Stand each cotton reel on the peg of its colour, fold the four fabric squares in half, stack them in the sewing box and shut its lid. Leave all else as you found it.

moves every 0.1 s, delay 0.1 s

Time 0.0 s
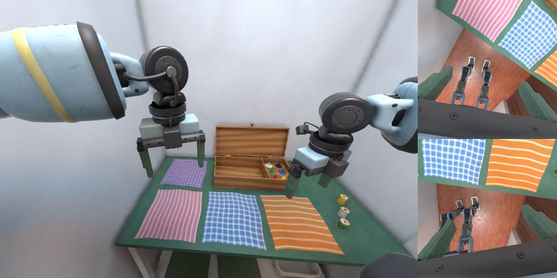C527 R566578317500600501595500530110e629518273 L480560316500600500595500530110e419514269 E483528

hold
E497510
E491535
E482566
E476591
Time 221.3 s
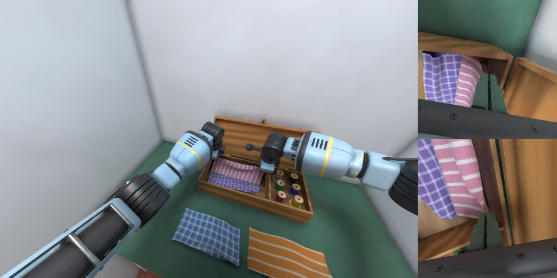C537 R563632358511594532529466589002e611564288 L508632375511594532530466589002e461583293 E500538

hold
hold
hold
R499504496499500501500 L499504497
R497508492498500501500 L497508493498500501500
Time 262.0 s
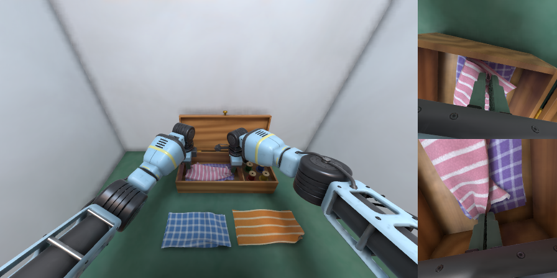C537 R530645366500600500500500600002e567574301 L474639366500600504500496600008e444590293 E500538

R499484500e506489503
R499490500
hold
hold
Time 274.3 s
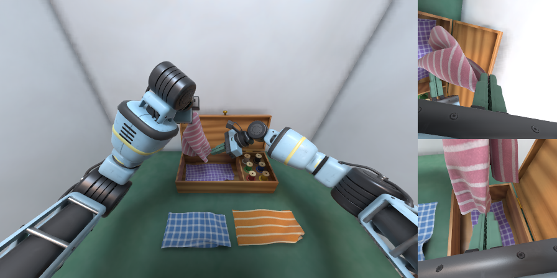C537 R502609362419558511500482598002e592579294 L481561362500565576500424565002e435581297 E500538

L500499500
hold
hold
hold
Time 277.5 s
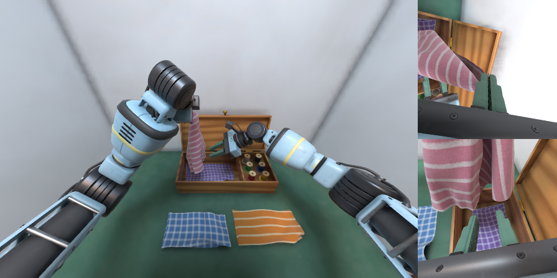C537 R501609362418557509500483599030e591579294 L481560362500565576500424565002e435581297 E500538

hold
hold
hold
hold
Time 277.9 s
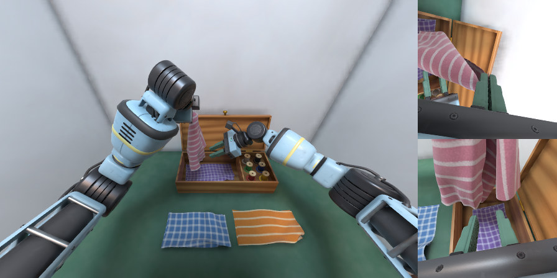C537 R501609362418557509500483599030e591579294 L481560362500565576500424565002e435581297 E500538

hold
hold
hold
hold
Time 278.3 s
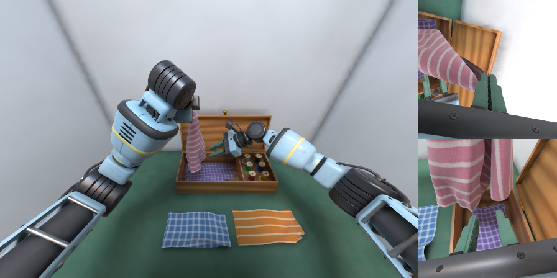C537 R501609362418557509500483599030e591579294 L481560362500565576500424565002e435581297 E500538

hold
hold
hold
hold
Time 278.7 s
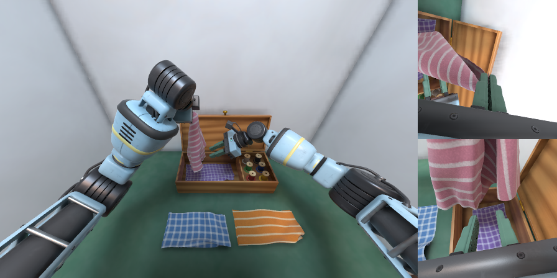C537 R501609362418557509500483599030e591579294 L481560362500565576500424565002e435581297 E500538

hold
hold
hold
hold
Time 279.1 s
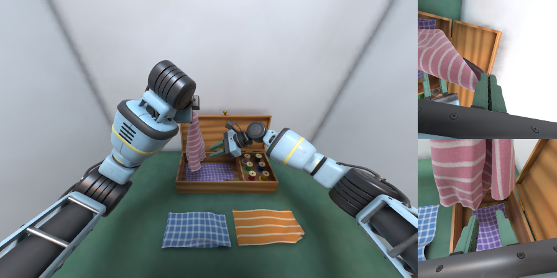C537 R501609362418557509500483599030e591579294 L481560362500565576500424565002e435581297 E500538

hold
hold
hold
hold
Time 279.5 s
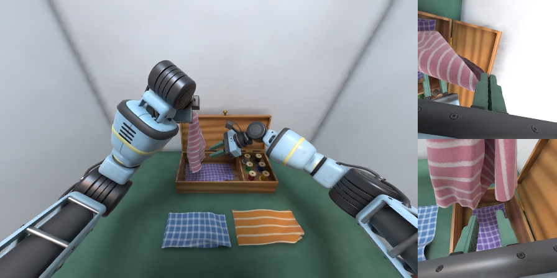C537 R501609362418557509500483599030e591579294 L481560362500565576500424565002e435581297 E500538

hold
hold
hold
hold
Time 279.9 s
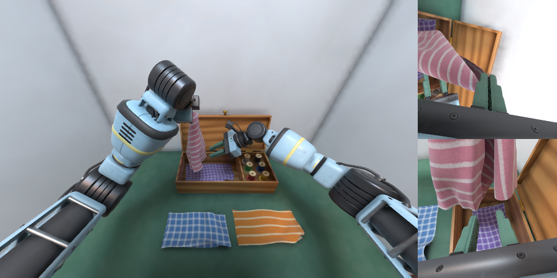C537 R501609362418557509500483599030e591579294 L481560362500565576500424565002e435581297 E500538

hold
hold
hold
hold
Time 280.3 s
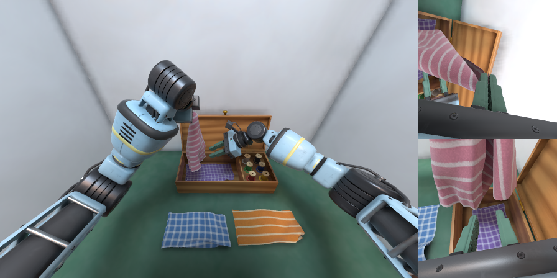C537 R501609362418557509500483599030e591579294 L481560362500565576500424565002e435581297 E500538

hold
hold
hold
hold
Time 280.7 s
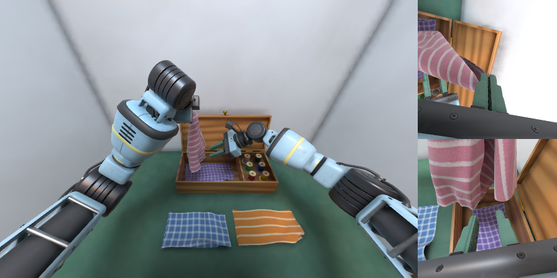C537 R501609362418557509500483599030e591579294 L481560362500565576500424565002e435581297 E500538

hold
hold
hold
hold
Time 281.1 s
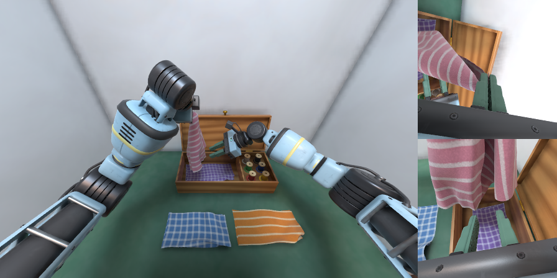C537 R501609362418557509500483599030e591579294 L481560362500565576500424565002e435581297 E500538

hold
hold
hold
hold
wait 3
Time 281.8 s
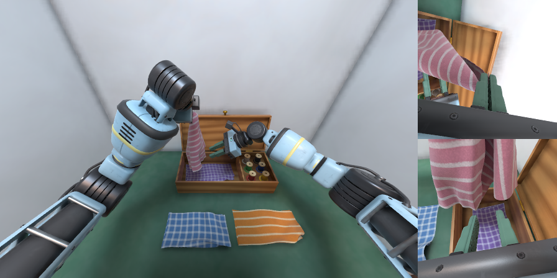C537 R501609362418557509500483599030e591579294 L481560362500565576500424565002e435581297 E500538

hold
hold
hold
R499499499500500502500 L501499501501503500500
R499498498499499503500 L502498501501506500500
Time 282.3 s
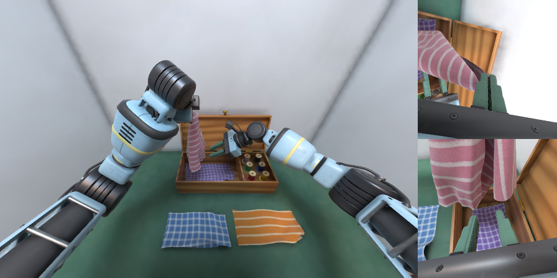C537 R501609362418557509500483599030e591579294 L481560362500564576501424564002e435581297 E500538

R499498497498498505500 L502498502500509500500
R499497496497498506500 L502497503500511500500
R499497496497498506500 L502498503500512499500
R499495497497498506500 L503497503500512499500
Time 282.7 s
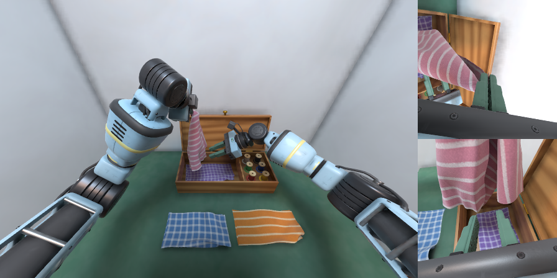C537 R501608360414550506498486599030e591582293 L482559363511564576510423563002e433582297 E500538

R499497496497498506500 L503497503500512500500
R499497496497498506500 L503496503500512500500
R499497495497498506500 L503496503500512500500
R499496496497498506500 L502496503500512500500
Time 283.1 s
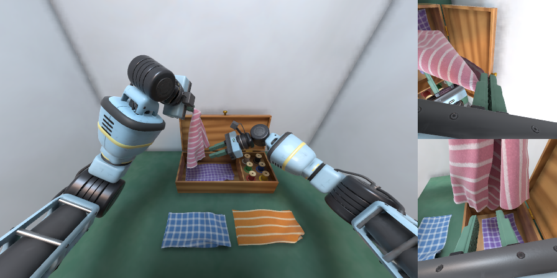C537 R501606358409541500496491600030e590585292 L483557365527564572522423560002e430582296 E500538

R499497496497497506500 L503497503500512500500e492496501
R499496496497497506500 L503497503500512500500
R499496496497498506500 L502497503500512500500
R500496496497498506500 L503497502500512500500
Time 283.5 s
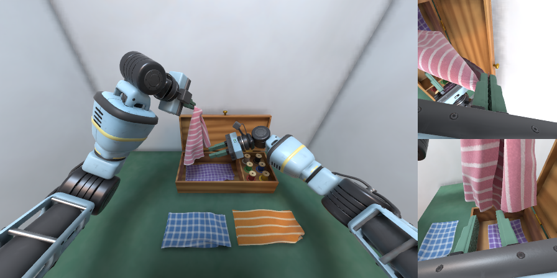C537 R500604357406533495493495600030e588587291 L485556366540564566533423555002e427580297 E500538

R500497496497498506500 L503497502500512500500
R499497496497498505500 L502496503500512500500
R499497497497499504500 L501498502500509500500
R499498498498499503500 L501499501500505500500
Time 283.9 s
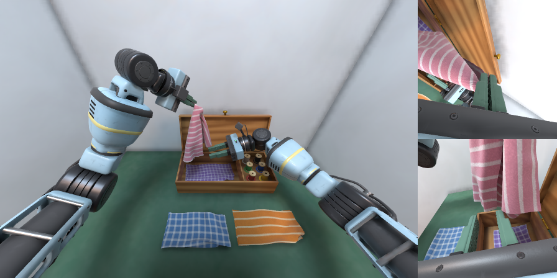C537 R500603355404526491490499600030e587589291 L485554367549564559541423549002e427578297 E500538

R500500499
L501499500500501500500
hold
hold
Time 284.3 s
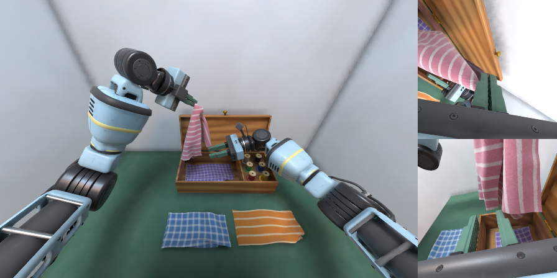C537 R500603355403524490490500599030e587589290 L486554367551564557543423548002e427578298 E500538

hold
hold
hold
hold
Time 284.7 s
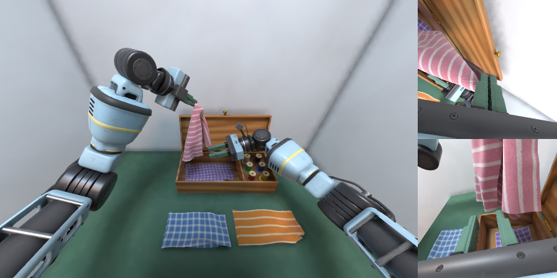C537 R500603355403524490490500599030e587589290 L486554367551564557543423548002e427578298 E500538

hold
R497500501500500500514
R494499502
R490499503
R488500503
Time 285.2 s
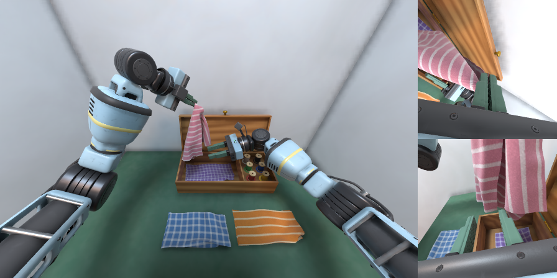C537 R498602355403524490490500599044e584589291 L486554367551564557543423548002e427578298 E500538

R488501501e492496504
R488501500e494497503
R487500500
R488502499
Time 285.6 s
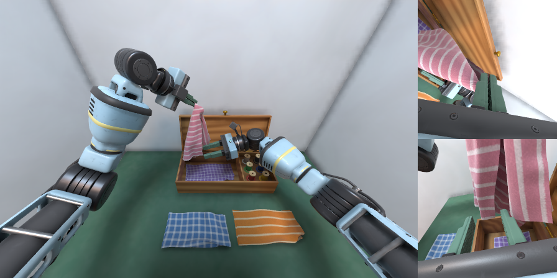C537 R493603356403524490490500599044e581588293 L486554367551564557543423548002e427578298 E500538

R491501500
R494501499 L500500500
hold
hold
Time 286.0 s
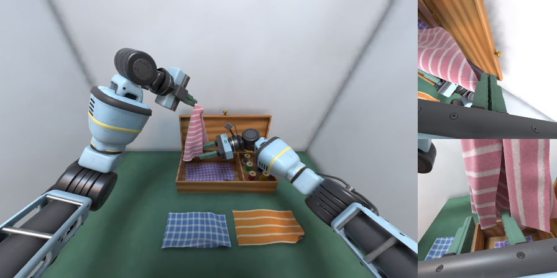C537 R489603356403524490490500599044e579589293 L486554367551564557543423548002e427578297 E500538

hold
hold
hold
hold
